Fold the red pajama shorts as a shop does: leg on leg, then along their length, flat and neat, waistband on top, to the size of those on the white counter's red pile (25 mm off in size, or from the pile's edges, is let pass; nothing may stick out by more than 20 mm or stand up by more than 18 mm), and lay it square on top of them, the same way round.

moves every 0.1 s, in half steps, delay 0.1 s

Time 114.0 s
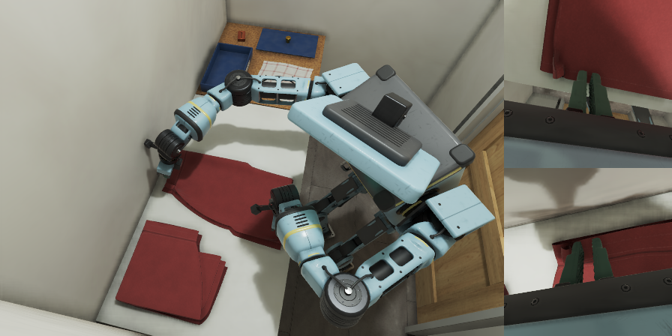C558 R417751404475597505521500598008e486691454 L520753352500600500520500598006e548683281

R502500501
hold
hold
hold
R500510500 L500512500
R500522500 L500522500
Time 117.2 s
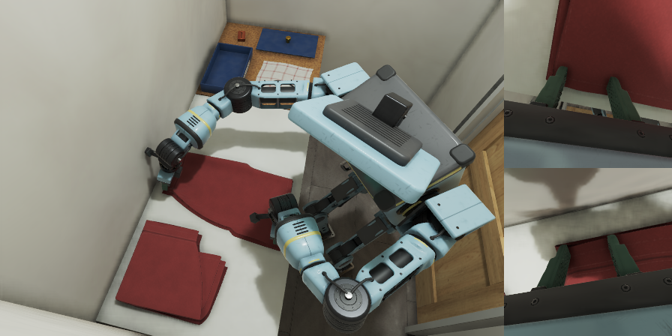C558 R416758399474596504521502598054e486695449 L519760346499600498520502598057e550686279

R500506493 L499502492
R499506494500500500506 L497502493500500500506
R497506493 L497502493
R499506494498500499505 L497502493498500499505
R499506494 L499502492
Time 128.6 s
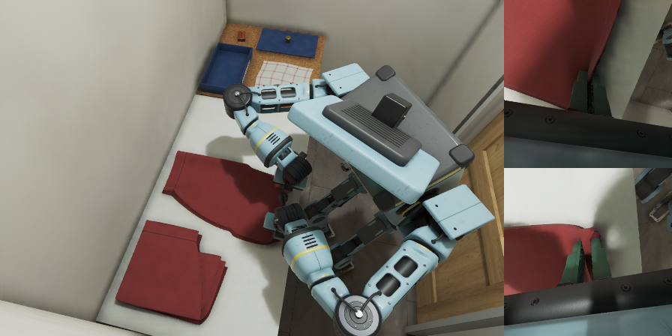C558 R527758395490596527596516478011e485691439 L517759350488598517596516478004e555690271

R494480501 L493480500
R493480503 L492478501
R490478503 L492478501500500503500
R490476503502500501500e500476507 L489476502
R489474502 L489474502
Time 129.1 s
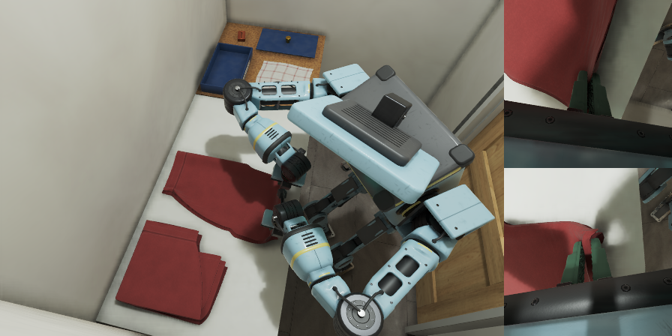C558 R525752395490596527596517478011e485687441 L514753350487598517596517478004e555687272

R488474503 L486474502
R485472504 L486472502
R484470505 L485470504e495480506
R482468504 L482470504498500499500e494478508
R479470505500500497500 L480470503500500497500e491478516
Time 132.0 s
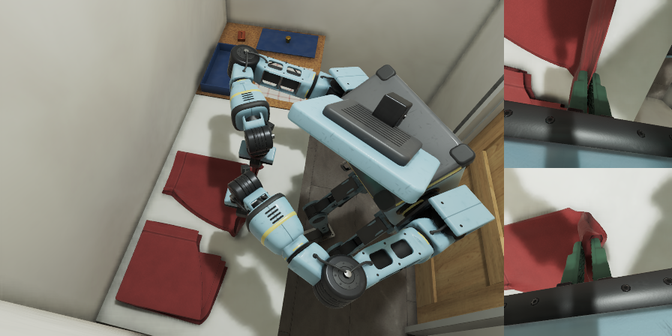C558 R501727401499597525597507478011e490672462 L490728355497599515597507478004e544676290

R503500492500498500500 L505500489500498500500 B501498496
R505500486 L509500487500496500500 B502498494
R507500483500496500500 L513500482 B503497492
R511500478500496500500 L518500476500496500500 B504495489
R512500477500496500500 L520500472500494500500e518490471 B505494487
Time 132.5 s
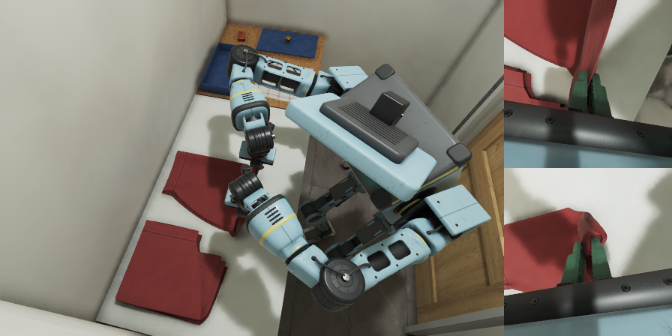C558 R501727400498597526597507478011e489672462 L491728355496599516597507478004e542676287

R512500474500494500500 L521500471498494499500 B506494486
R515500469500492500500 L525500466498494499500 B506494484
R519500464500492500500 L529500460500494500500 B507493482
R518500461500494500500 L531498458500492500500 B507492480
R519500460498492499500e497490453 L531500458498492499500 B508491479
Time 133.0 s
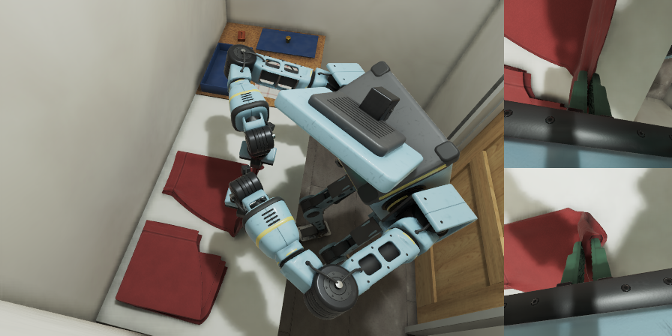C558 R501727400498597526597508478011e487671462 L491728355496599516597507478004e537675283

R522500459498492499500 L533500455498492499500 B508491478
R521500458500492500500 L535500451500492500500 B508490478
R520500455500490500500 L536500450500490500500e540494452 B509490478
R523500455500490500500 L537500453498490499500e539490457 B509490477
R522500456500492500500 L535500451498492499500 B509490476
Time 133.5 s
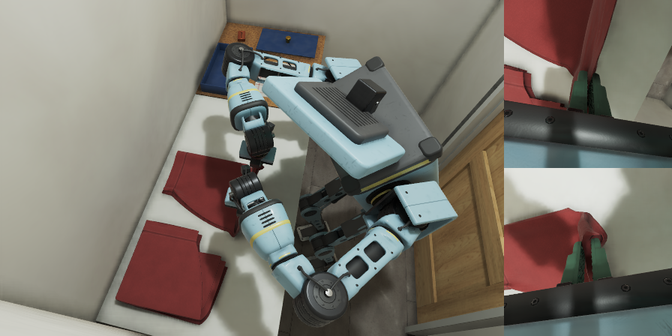C558 R501727400499597525597507478011e485669462 L490728355496599515597507478004e531674280

R522500456500492500500 L537500453500492500500 B508490477
R522498456500490500500 L536498454500490500500 B508491478
R521500458500490500500 L534500453500490500500 B508491478
R519500460500492500500 L533500455500492500500 B508491479
R518500461500494500500 L531500458498494499500 B508492480
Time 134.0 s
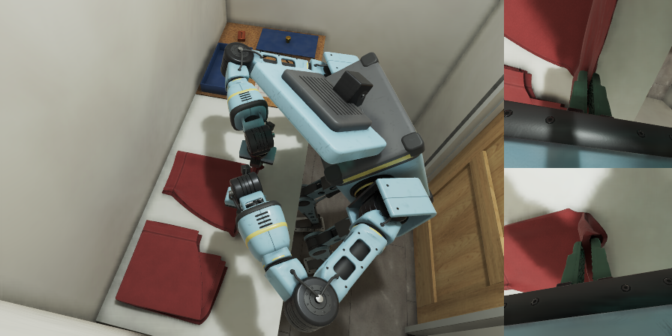C558 R501727401499597525597507478011e485669462 L490728355496599516597508478004e527675277

R519500464500494500500 L528500461498494499500 B507492481
R516500467500492500500 L526500464500494500500e537496470 B506493483
R516500472500494500500 L523500468500494500500 B506494485
R513500475500496500500 L521498471500494500500 B505494486
R509500477500496500500 L518500476498494499500 B505495488
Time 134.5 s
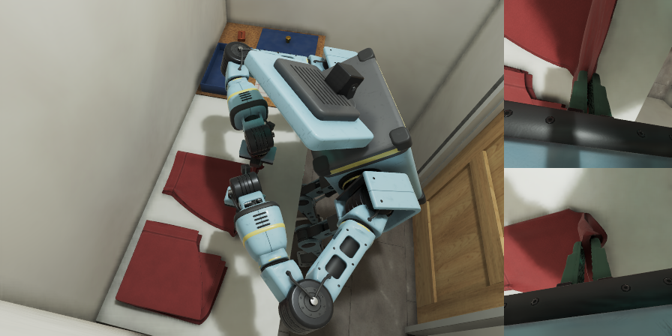C558 R501727401499597526597507477011e485669462 L490728355496599516597507478004e524676277

R507500483500496500500 L514500481 B504496490
R507500487500496500500 L512500484500498500500 B503497493
R505500489 L508500489500498500500 B502498495
L505500494
R501500498
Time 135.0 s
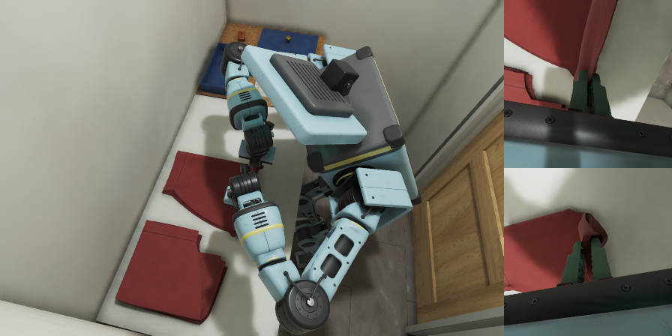C558 R501727401499597525597507477011e485669462 L490728356496599515597507478004e523676277

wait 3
R500500500
hold
R494498501 L494496501
R486496502500500497500 L489494502
R482494504 L483494503500500497500
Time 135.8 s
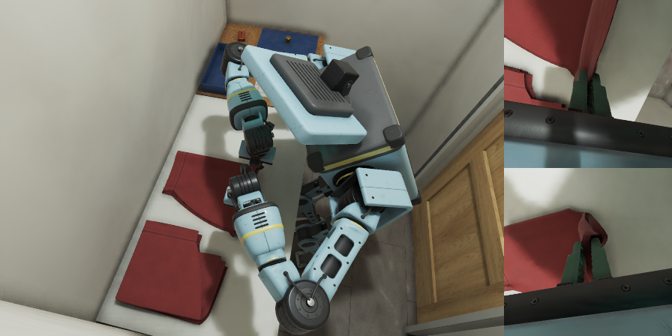C558 R500727401499597525597507477011e485669462 L489727356496599515597507478004e523676277

R479494505 L480494503
R478496504498500499500 L479494505500500497500
R476496505500500497500 L476494505
R475496507500500497500 L476496505498500496500
R474496506500500497500 L475496504
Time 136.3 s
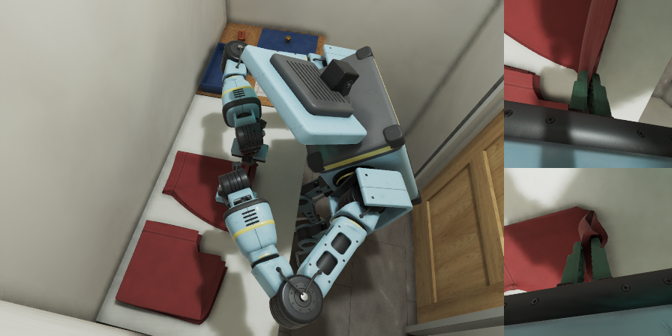C558 R494726402502597525597504477011e484670465 L484726357499599515597504478004e518676281

R471498506500500497500e503486510 L471496506500500497500
R469500505500500497500e506476509 L471498506500500497500
R469500505498498496500e503488510 L471500506498500496500
R468500507498498496500 L468500507498500496500
R464500509498500496500 L465500507498500496500
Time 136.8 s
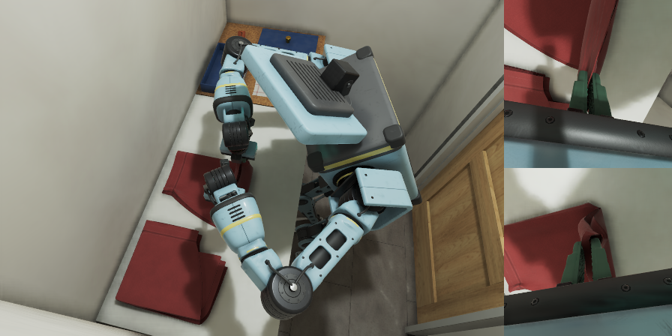C558 R486725404505597524598501478011e485667468 L476725358503599514597500478004e513675286

R464504509499500494500 L464504509499500494500
R464508509499500494500 L464508509499500494500
R463512507497500493500 L463510507497500493500e478496526
R463514507497500493500 L463514507497500493500
R461516509497500493500 L461516509497500493500
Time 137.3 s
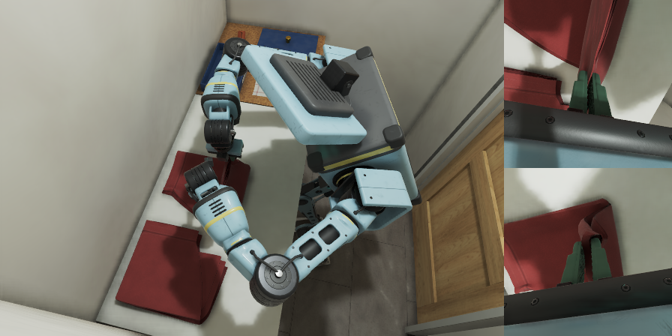C558 R477727406510597522597495478011e484671469 L467727360508599512597495478004e508676291

R461520509499500494500 L464520509497500493500
R464522509500500493500 L464522509499500494500
R465522507497500493500 L464522509499500494500
R465524507497500493500 L465522507497500493500
R467526508499500494500 L467526508497500493500
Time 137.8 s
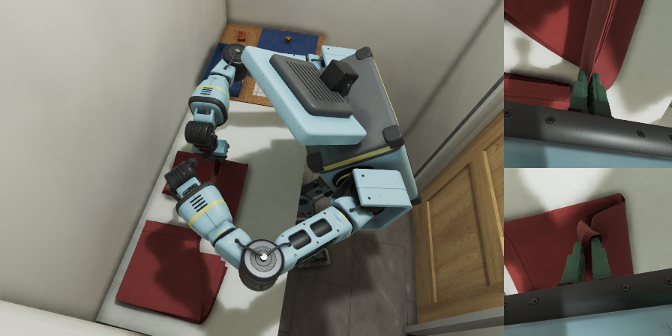C558 R466733408518596521597487478011e483677469 L456733363515598511597487478004e500680302

R467528508499500494500 L465528507497500493500
R468528507497500493500 L468530507497500493500
R471530506497500493500 L470530508499500494500
R473530507499500494500 L473530507499500494500
R475530504499500494500 L475528504499500494500e483512537
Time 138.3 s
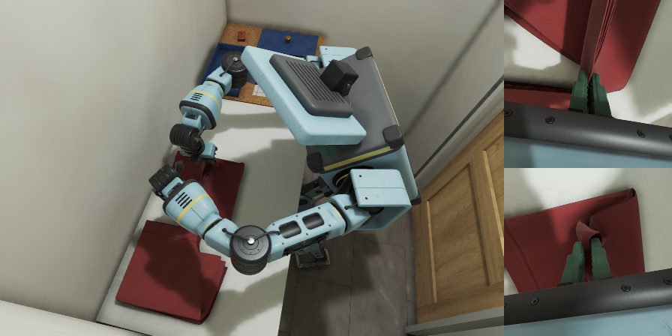C558 R457741410524595519596480478011e482684466 L447741365522597509596480478004e494685313

R480528503498500496500 L479528505498500496500e489508532
R482526504500500497500 L482526504498500496500
R485524504500500497500 L485524504
R488524503500500497500 L489524502500500497500
R489522502 L489522502
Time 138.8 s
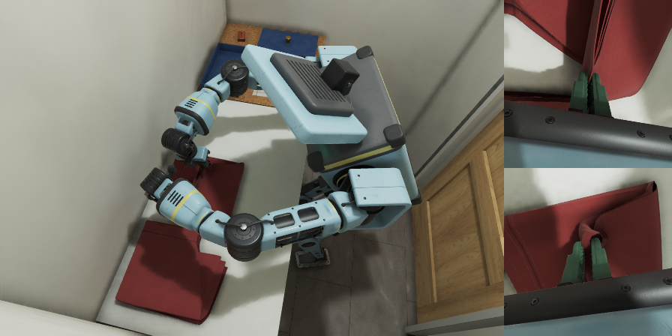C558 R452748412528594519595476478011e482688462 L442748366526596508595476478004e492688320

R490518503498500499500 L490518503500500497500
R493516503 L493518503
R494516501500500497500 L494514501
L496508499500500500500
R498502499
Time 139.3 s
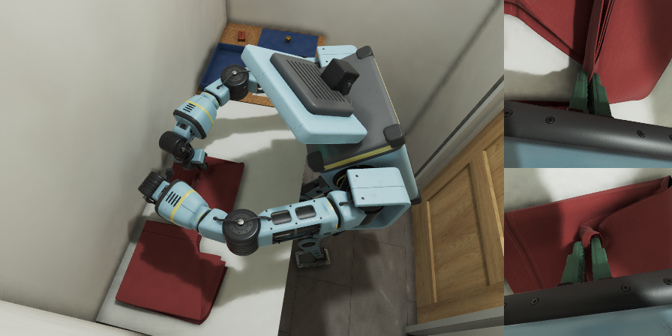C558 R450753412530594518594474478011e483691460 L439753366528596508594474478004e491691324

hold
hold
L500500500
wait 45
R497502500 L497502500
R493504503 L494504501
R490504503500500503500 L492504501
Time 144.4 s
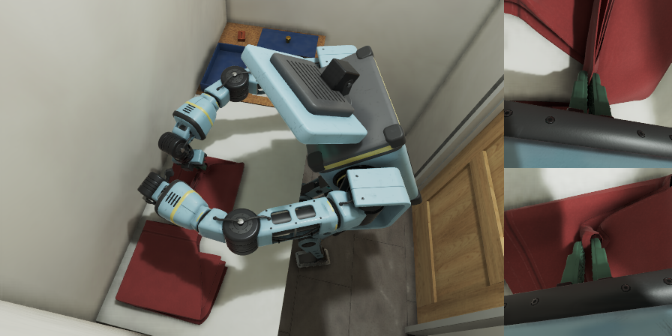C558 R449753412530594518594474478011e483692459 L439753366528596508594474479004e490692325

R489504502 L490504503500500503500
R489506502500500503500 L490506503
R489506502500500503500 L489506502500500503500
R489506502500500503500 L488506503
R489506502 L490506503500500503500
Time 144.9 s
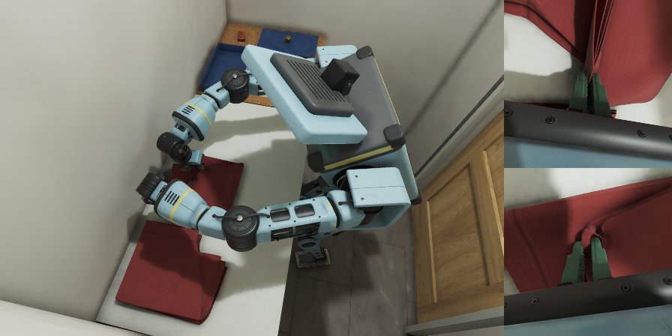C558 R446755413528594518595476478011e483692458 L436755367526596508595476479004e490693328

R490506503500500503500 L492506501
R492504501 L493504500
hold
hold
L500500500
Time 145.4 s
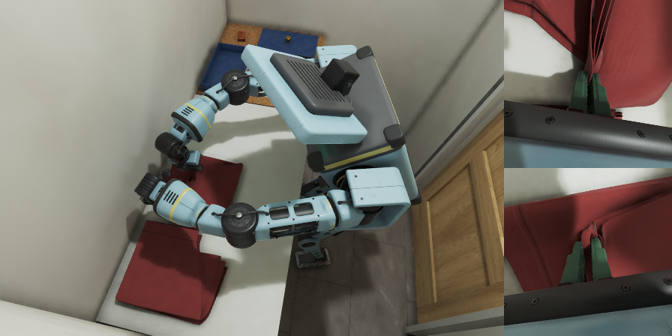C558 R444756413527595519595478478011e483693457 L435756367525596508595477478004e490693329

hold
R499500502500500500510 L500500500500500500511
R499500502500500500505 L497500500
R497500500500500500508 L494502501500500500511
R497502500 L494502501
R497502500500500500508 L496502502500500500503
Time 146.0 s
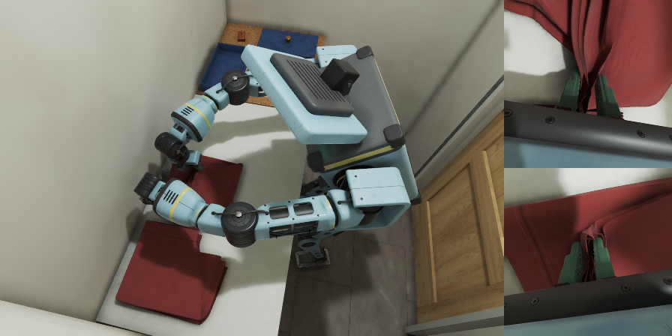C558 R444756413527595519595478478023e483693457 L434756368525596508595477479023e489693331

hold
R497500500 L497500500
R494492501502500504500 L494492501502500504500
R493482503503500507500 L493482503501500508500
R493474503502500511500 L493474500502500511500
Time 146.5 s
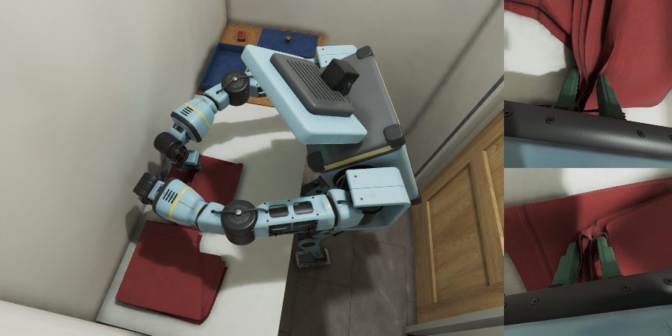C558 R443755413525595520595480478026e483691457 L433755368523597509595479478026e489692330

R494472501502500514500 L494472501503500512500
R498470499503500512500 L500470500503500512500e507474463
R504472498503500512497 L504470498502500514500
R515476496502500514500 L514476495502500514500
R524480495503500512492 L524480495503500512492
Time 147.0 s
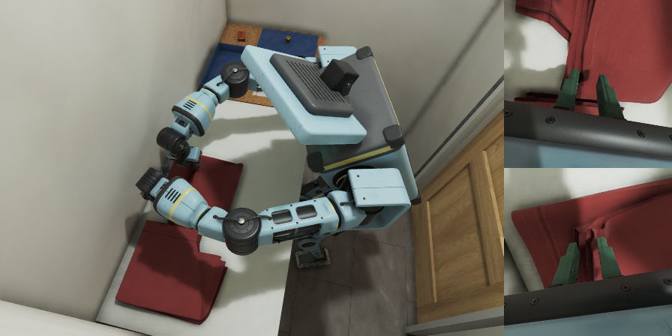C558 R443747413513597522597492478023e482685462 L433747368511599511597492478026e492686319

R532488493503500510500 L532488493505500511500
R536496491501500508495 L535496493503500510489
R533502492e501488513 L535504493
R528506496 L529506494
R517504497500500500500 L516506495
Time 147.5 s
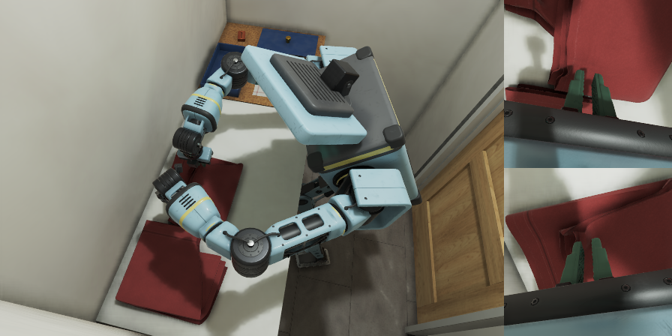C558 R451745411506597524598500478013e482681467 L441746366503599513598500478013e497685307

hold
hold
hold
R499508502497500500500 L499506502
R499514504494500501503 L497514500497500500503
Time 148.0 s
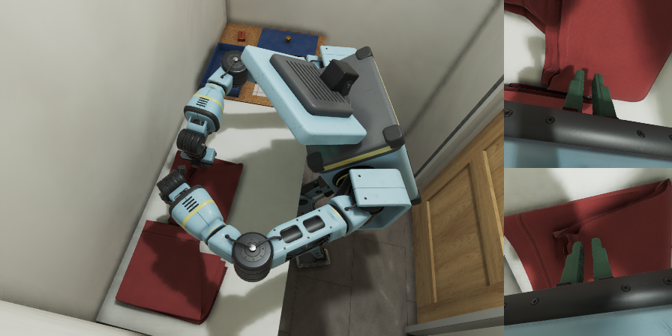C558 R453746411505597523598500478013e482682468 L442746366503599513598500478013e497686306

R497518508493500503500 L497518500
R498520506492500501495 L497520500496500502496e499498504
R500522507489500502500 L497522498496500502500
R498522506488500503500 L496520499496500502496
R498522506488500503500 L498522499494500501500
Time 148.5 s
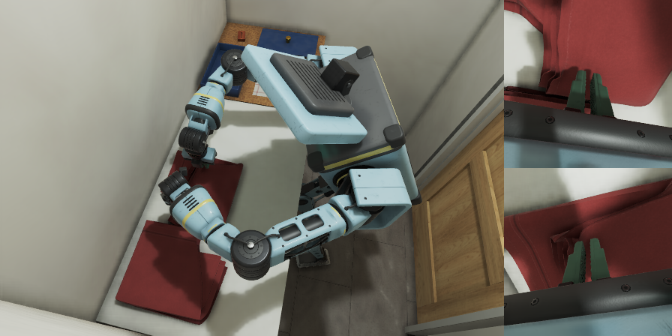C558 R452751413503599515598500478009e482684474 L442752365502599510598500478006e496687308

R499520504489500502500 L500520500494500501500
R499518504492500501500 L500520500
R500516500494500501500 L500520500
R498514499497500500503 L500516500
R500514500500500500503 L500512500
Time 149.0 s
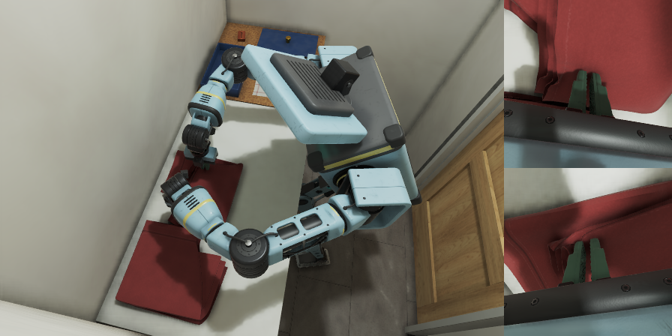C558 R452756414502600507598500478009e483688479 L442757365502600507598500478006e496689309

R500510500500500500497 L498510499
R500508500500500500496 L498508499
L500504500
L500502500
hold
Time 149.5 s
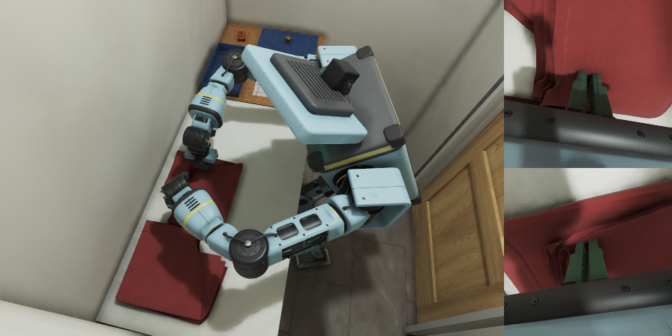C558 R452758414502600507598500478005e483688478 L441759365502600507598500478006e496690309

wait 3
R500504500 L500504500
R500506500500500500506 L500506500498500499505
R497506500 L497506500
R496506502500500500508 L494504501500500500505
R494506501 L494504501
R493506503500500500506 L494504501500500500506
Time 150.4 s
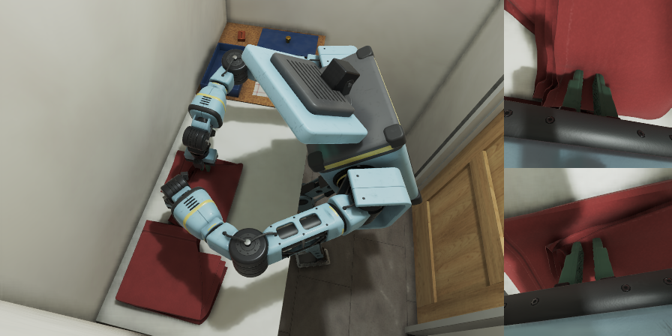C558 R451758414501600507598500478015e483689478 L441759366502600507598500478016e495690310

R493506503 L494504501
R493506503500500500506 L494504501500500500505
R490506503 L493504503
R493506503500500500506 L493504503500502500505
R493506503 L493504503
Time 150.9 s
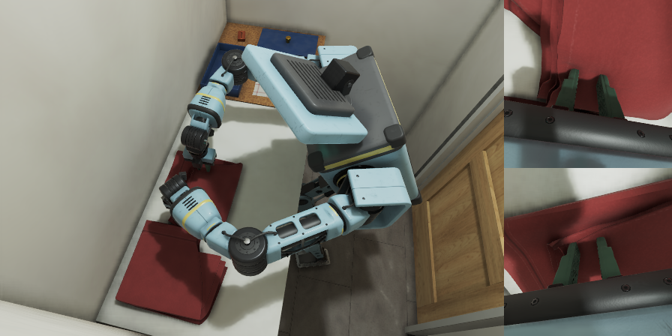C558 R450758414501600506598500478030e482689478 L439759366502600507598500478031e495691311

R493506503501500498506 L493504503499500502505
R490506503 L492504501
R490506503502500501506 L492504501500500500506
R492506504 L493504503
R493506503500502500506 L494504501500500500505
